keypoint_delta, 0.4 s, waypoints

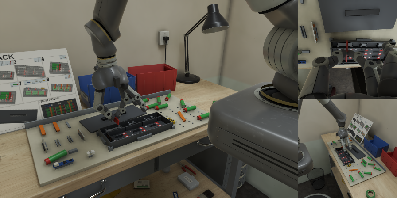R -117 342 683, 6 100 7, 84 -9 54, 0, tips 0 -14 176, 30 102 172, 0 9 178, -30 102 173. Base. Camera 436, 0 39 92, 100 -1 0

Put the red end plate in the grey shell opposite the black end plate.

R627511540505500508505498508t500505498i500501500m500493497r500500500 B500500500
